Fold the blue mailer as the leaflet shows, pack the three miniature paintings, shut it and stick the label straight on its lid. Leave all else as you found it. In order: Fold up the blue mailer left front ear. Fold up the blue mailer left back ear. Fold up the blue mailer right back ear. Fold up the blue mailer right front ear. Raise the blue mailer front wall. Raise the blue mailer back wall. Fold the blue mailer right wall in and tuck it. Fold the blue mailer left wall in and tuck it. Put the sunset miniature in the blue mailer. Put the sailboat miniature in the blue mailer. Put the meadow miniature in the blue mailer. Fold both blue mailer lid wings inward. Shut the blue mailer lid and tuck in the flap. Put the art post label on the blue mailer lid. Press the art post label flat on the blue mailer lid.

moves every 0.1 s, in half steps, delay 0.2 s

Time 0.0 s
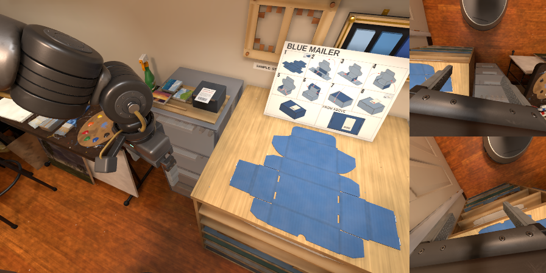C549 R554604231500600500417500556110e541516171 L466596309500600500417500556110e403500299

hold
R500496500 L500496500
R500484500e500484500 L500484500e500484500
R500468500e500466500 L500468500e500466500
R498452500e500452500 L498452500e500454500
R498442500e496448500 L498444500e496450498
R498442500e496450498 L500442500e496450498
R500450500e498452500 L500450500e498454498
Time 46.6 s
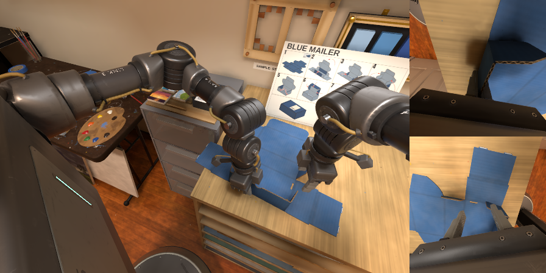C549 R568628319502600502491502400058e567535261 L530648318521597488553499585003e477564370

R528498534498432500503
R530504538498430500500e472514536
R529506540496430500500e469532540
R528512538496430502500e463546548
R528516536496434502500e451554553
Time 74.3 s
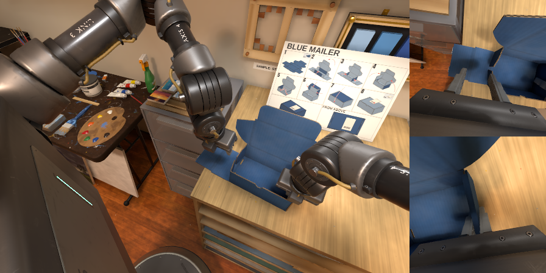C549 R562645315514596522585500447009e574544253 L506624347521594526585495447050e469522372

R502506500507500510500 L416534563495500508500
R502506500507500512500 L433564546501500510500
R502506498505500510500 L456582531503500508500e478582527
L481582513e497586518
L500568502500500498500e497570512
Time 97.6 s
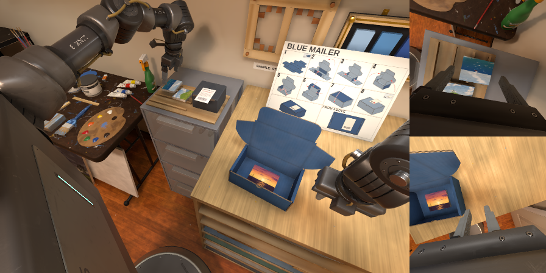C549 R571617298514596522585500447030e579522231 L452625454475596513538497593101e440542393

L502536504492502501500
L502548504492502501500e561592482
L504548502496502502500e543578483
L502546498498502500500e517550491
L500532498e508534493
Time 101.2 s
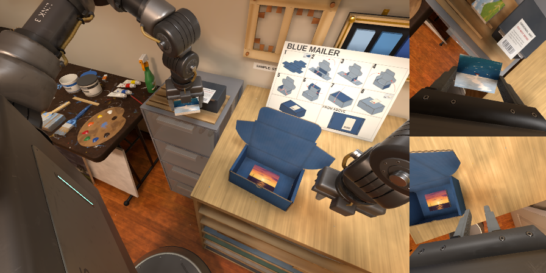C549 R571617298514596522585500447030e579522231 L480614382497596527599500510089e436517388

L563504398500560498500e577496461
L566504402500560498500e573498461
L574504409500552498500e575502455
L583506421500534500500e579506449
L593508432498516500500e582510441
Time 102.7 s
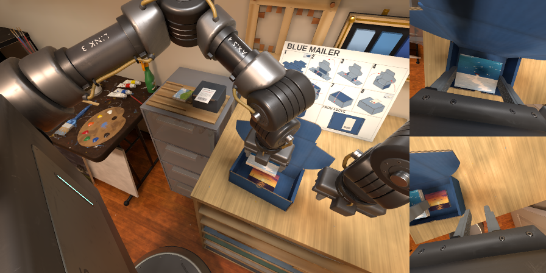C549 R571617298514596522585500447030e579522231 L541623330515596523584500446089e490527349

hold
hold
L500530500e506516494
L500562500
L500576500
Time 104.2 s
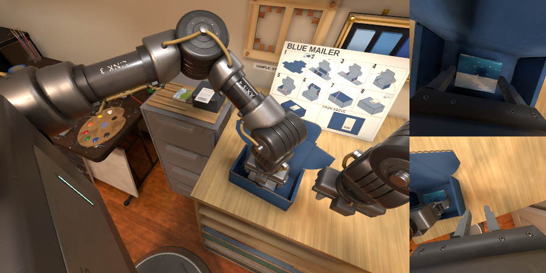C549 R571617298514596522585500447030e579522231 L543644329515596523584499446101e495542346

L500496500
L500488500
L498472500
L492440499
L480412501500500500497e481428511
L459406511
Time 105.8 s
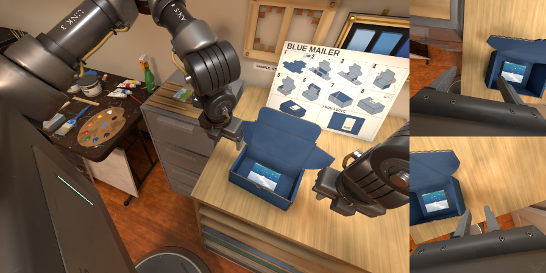C549 R571617298514596522585500447030e579522231 L508616348515596522585499447092e466517372

L428496590496494502496e388504555
L434498592496496504500
L438498592496496504500
L438500596
L438500596498496502496
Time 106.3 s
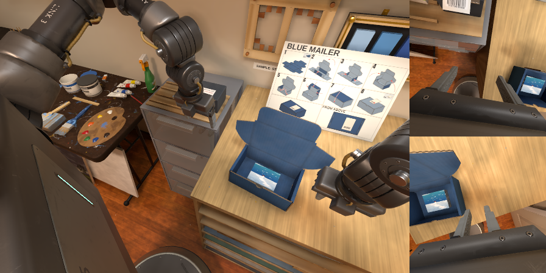C549 R571617298514596522585500447030e579522231 L490615370512597519587499450088e438518388

L440500596498496502500e405518518
L440498596496494502500e413514510
L440498596496494502500
L440500594498496502496
L442502596498496502500
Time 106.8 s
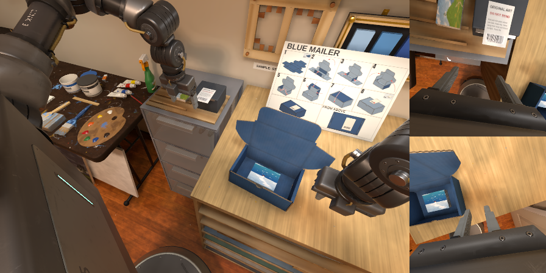C549 R571617298514596522585500447030e579522231 L474615394510598516589499453084e413523394

L448504599498496502500
L470516600498496502500
L496532598e523530510
L522542588e551534511
L537544575e561542512
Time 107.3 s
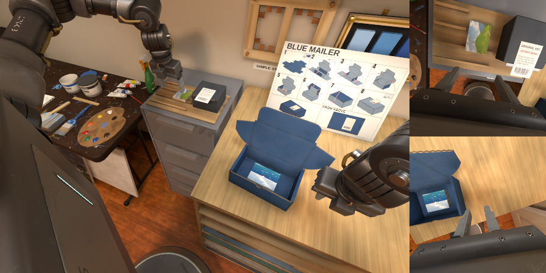C549 R571617298514596522585500447030e579522231 L461616418508599513590498457080e400528395

L538538557e558534508
L531530542e552528505
L519516523
hold
L502500498500500500500
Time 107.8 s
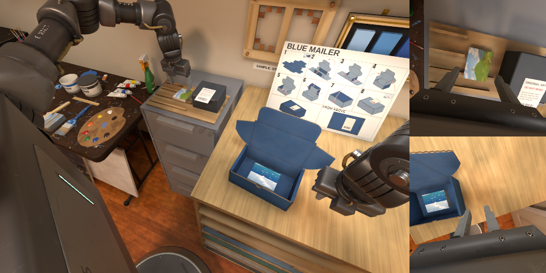C549 R571617298514596522585500447030e579522231 L468626435507599513590499457080e413537397

hold
hold
L500526502502500502500
L500552502502500504500
L500562502502500504500
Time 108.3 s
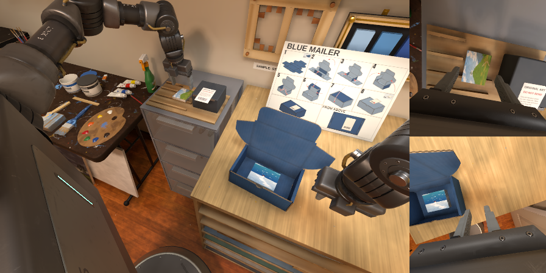C549 R571617298514596522585500447030e579522231 L469626436507599513590499457080e414537397

L500552502
L500534500
L500518498
L500506498
L500502500500500500485
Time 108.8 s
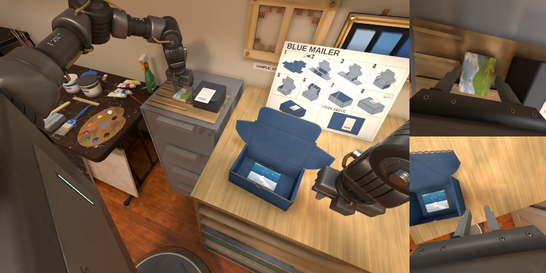C549 R571617298514596522585500447030e579522231 L469638437505599514590502457080e418544398

hold
hold
hold
hold
hold
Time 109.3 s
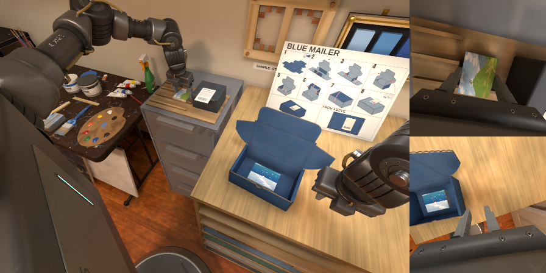C549 R571617298514596522585500447030e579522231 L469639437505599514590501457070e418544398

L500498500500500500494
L500492500
L498482498
L495448492
L487416481
L476402460
L466412442e440450492
L467428422e437458490
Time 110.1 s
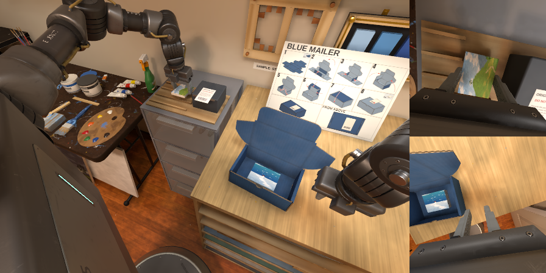C549 R571617298514596522585500447030e579522231 L468630435505599514590501457069e414539398

L476446408e448470491
L500466400500502500500e472482494
L525482397502504498500e504484496
L545496397504506498500e534482498
L557502397504506498500
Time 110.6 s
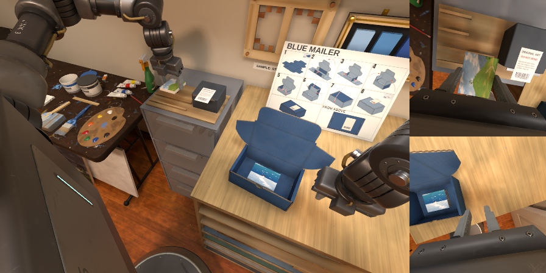C549 R571616298514596522585500447030e579522231 L462613416506599515590501457069e401530396

L559506400502506498500
L559506400502506496500e577476493
L558504402502504496500e589464484
L557504399504504496500e600464478
L556504401504504498500e604476475
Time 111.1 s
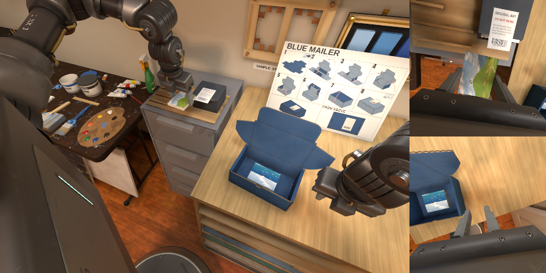C549 R571617298514596522585500447030e579522231 L475614392509598518588501452069e414526395

L558504402504506496500e606482469
L558504402502506496500
L558504404502506496500
L560504406504504498500
L568504412504504498500
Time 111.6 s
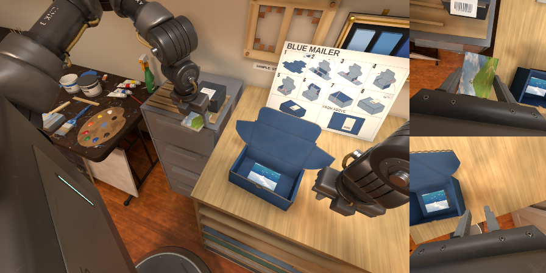C549 R571617298514596522585500447030e579522231 L489615367512597521586500449069e441520388

L579506421502504498500e603494432
L589508432e591482424
L596508442e583486421
L599508450e573502429
L601510452
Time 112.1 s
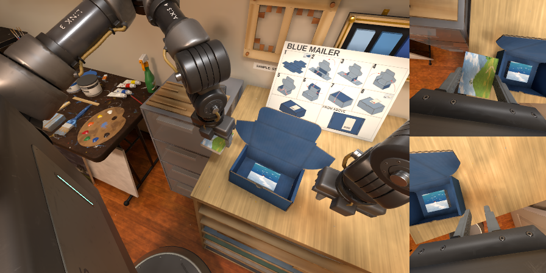C549 R571617298514596522585500447030e579522231 L507616346514596523584501446069e468517371

L601512454
L595520456
L587528459
L568534466
L550536477
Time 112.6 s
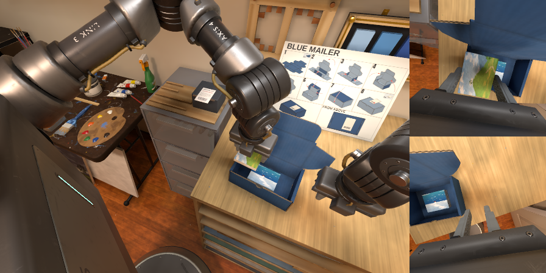C549 R571617298514596522585500447030e579522231 L532619334514596523584501446069e485521354

L527524490
hold
hold
hold
hold
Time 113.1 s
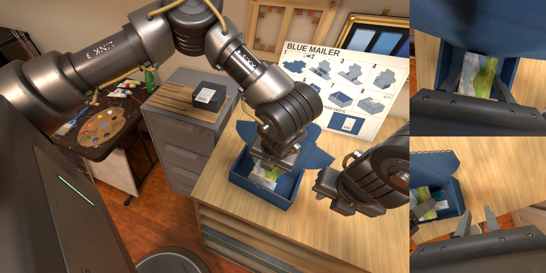C549 R571617298514596522585500447030e579522231 L543626329514596523584500446069e492528346

L502536502
L504572504e514550497
L502582504e514552495
L500560502e508540499
L498536500e504526500
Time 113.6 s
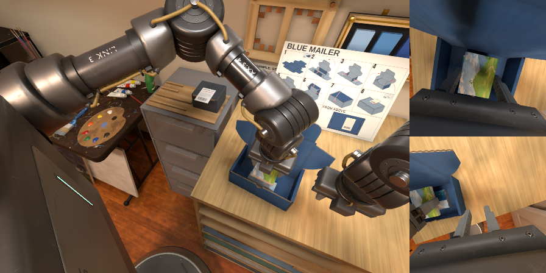C549 R571617298514596522585500447030e579522231 L543632329514596523584500446069e493533346

L498518498500500500511
hold
L500502500
hold
hold
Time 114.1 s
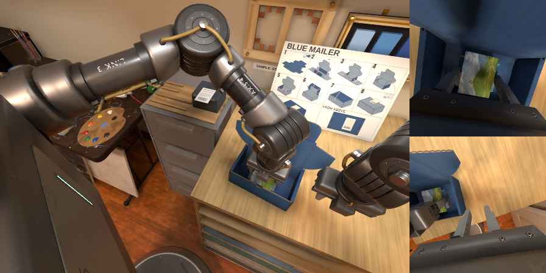C549 R571617298514596522585500447030e579522231 L543641329514596523584500446080e495539345

hold
L500496500
L500488500
L498472498
L485442489
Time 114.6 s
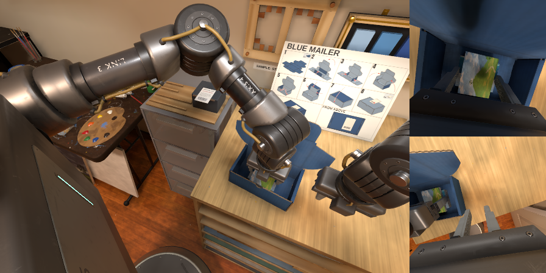C549 R571617298514596522585500447030e579522231 L543641329514596523584500446080e495539345

L471416480500504500495
L463408488500520504500
L458416501499540512490
L455426517497556518500
R500498502498496500500 L452432527495564520493e445430541
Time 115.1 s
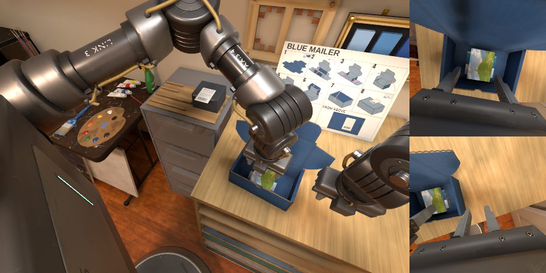C549 R571617298514596522585500447030e579522231 L538625327515596522579502439069e491528347

R497484508494474500500 L454436533495568520500
R493468516490448499500 L456440535497568520490
R489460519488434497500 L464450538497570518500
R491458519488432497497 L473460540495570514490
R493462522488432497500 L481470543493570512500
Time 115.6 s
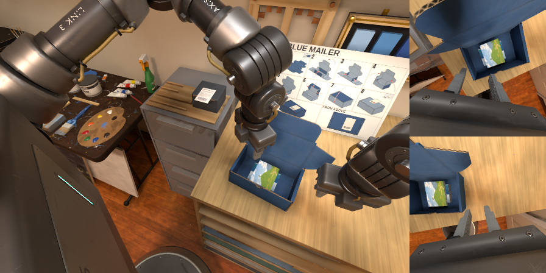C549 R570613300510597520594497467030e578520231 L527608334509599513534509407051e478512356

R496466526488432497500 L485474543493570512490
R498470528488432497500e469468538 L489478543493570510500
R502472532488432497500 L491478548493570510493
R504474536488432497500 L497484550493564508500
R506478538488432497500 L505490554495552508500e494490498
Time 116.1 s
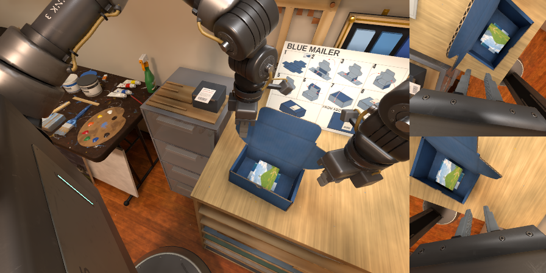C549 R569604306502599514597495525027e573513237 L523601345504600503475504403025e468505363

R510484539486432497497 L515500555498532504500
R511488541488432497500 L521506549500514502500
R517490547490440497500e453508569 L516508531e508518505
R521494551492454497500e459526570 L507504514e504514504
R525502552494474498500e468542566
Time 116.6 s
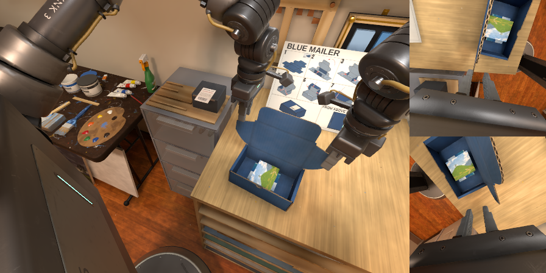C549 R571600315499600503567498575024e562508252 L525600357500600500446500416024e467505364

R525510546e474546556
R516508527500498500500e486532533
R507504510
hold
hold
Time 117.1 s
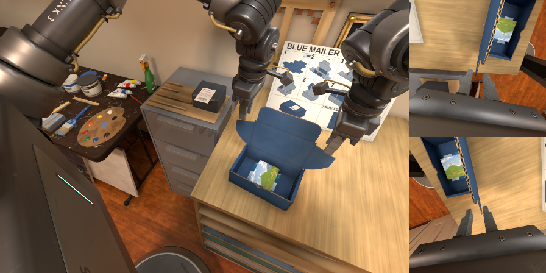C549 R576600326499600499554501584024e554517267 L526601358500600500446500416024e467506364

hold
R500500500
R500504500 L500504500
R502524498 L498524496
R504546496500500498500 L498546494500498500500
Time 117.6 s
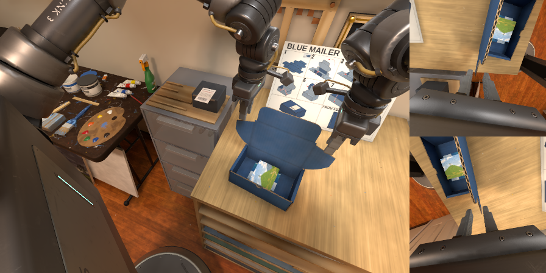C549 R576600326500600500554500584024e554517267 L526600358500600500446500416024e467506364

R504554496 L498554496
R502548498500498500476 L502548498500500500476
R500530500 L500530500
R498514498 L500514500
hold
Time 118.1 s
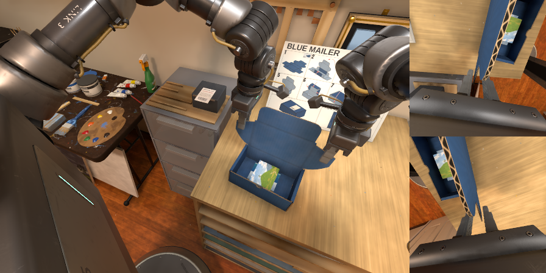C549 R577611325500600500553500585024e557522267 L526611357500600500447500415015e470512366

R498500500502504498500 L498502498500496500500
R498500496502516498500 L496502494500484498500
R495500492504530498500 L495502490502472498500
R491500489504538498500 L493502486502464496500
R491500487506540498500 L493502486502460496500
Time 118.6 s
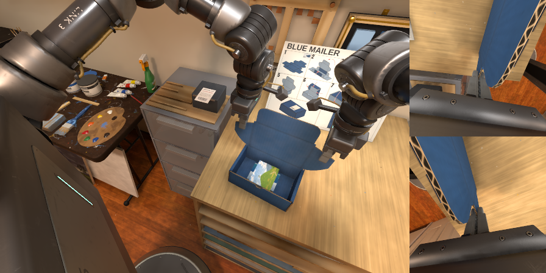C549 R576611324501600501559499581003e558523266 L525611357501600501452501412002e470513367

R489502489506538500500 L493502484502460496500
R489502489506540500500 L495504484502460496500
R489502491506540500500 L497504484502460496500
R489502491506540500500 L497504486502460496500
R488502493506538500500 L497504486502460496500
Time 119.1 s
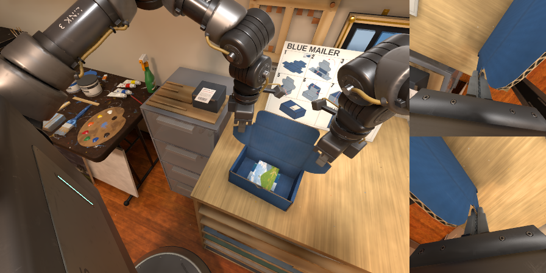C549 R574612322503600505582495557003e563523260 L524612353503600505484505401002e469514368

R486502493506540500500 L499504484500458494500e504502498
R486502493506540500500 L499504484500458494500
R486502493506540502500 L499504484500460494500
R486502495506538502500 L501504484500460494500
R486502497506540502500 L503504486500460494500
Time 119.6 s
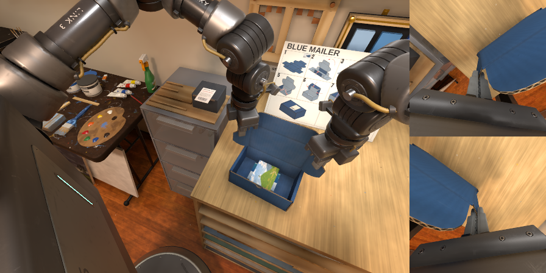C549 R571612320506599508596492526003e567525256 L523612350506599508519507402002e470515368

R486502497508540503500 L503504486500460494500
R486502497508540503500 L503504486500460494500
R486502499508538503500 L505504486500460494500
R486502499508538503500 L505504486501460492500
R486502499508540503500 L505504486501462492500
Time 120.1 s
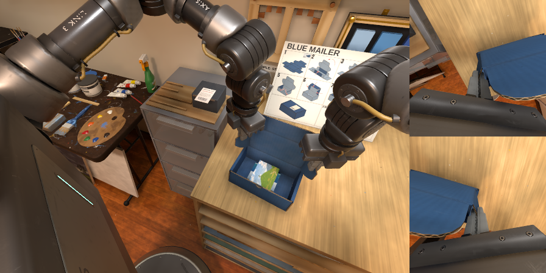C549 R568613319507599512599494492002e570527253 L524613346508599512551506414002e472517367

R486502501508540503500e500498498 L505504486501462492500
R488502501508538503500e496488500 L507504488501462492500
R488502501508538503500e496490502 L507504488499460492500
R488502503508538505500 L509504489499462492500
R488504503510536503500 L507506488501464490500
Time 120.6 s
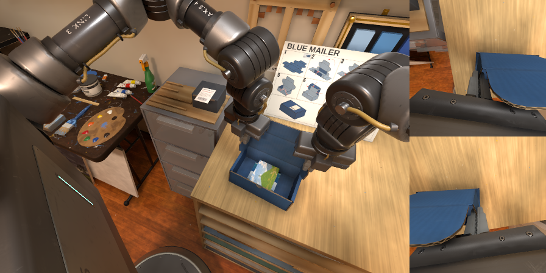C549 R564613319510598516591498459002e571528251 L525613344510598516576503436002e474519365

R488510495518524493500 L501512486513478485500
R487516485527508484500 L493518482525492482500e531490460
R487522477531498478500 L487522477533502480500e544480433
R487524477533496478500e526536466 L487526477535502480500e556484415
R489526481533498478500e522546473 L489528481535502480500e563498400
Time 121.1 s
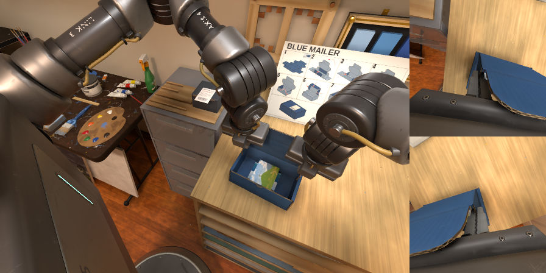C549 R562616318519594529581502442002e574530248 L525615340519594529588497452002e479519361

R491526485531498478500 L489530485535502480500e566504380
R491528487531498478500 L489530489537502480500e568522370
R493528488529498480500 L491528489533502482500e560540376
R495518492519498487500 L494520494523502487500e539538420
R498508498 L498510498
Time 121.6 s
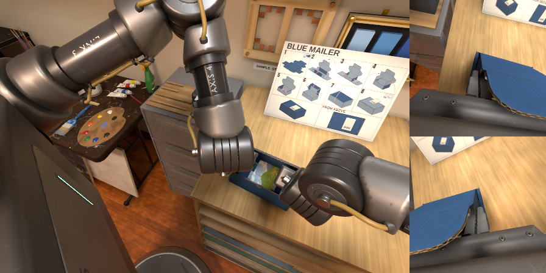C549 R559622313535575556583503444002e579540241 L523622336534576555586497450002e494518335

hold
hold
hold
L500502502500500500518
hold
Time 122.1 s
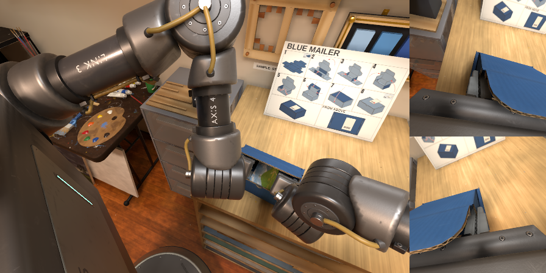C549 R559623313538570561583502445002e580545241 L522623335538571560586497449002e498523325

L496498498
L492490493
L485476483
R500502500500500498500 L477464477500502502500
R500508498506500496500 L459454483489504511500e469434518
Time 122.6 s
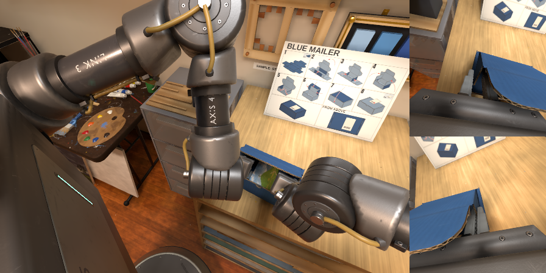C549 R559623313538571560583502445002e580545241 L521622335538571560586497449020e498522324

R498512496512500493500 L448450501479504521518e442406560
R496516496517500489500 L460462531468504524500e416416621
R494518498519500489500 L488480557464502524540e406454658
R494520502519498491500e515552461 L527502576465500522532e414500661
R500514500515500491500e515542453 L559518578469500518540e434530624
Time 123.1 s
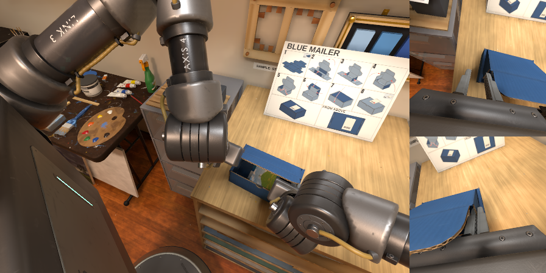C549 R558625312542563566584502445002e580550240 L512612335529583547585500447038e489507333

R504508496508500495500 L580528569473502516528
L591534556475502514524
R500500496 L596542534481500511500
L599552514488500507509
L601560492492500505500
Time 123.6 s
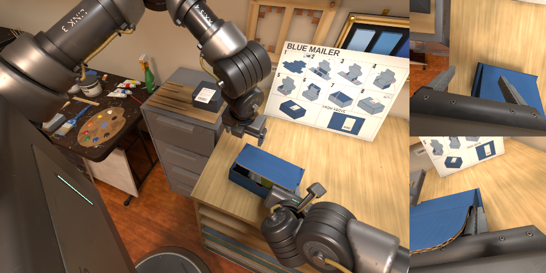C549 R558628312545554571584502445002e583558233 L529618352516596525585500447098e476513361

L598564478492500503503
L584572469e559590448
R498500500500500500518 L562580468498500502500e549596453
R498500500 L538576470e537584460
L520562473e522566475
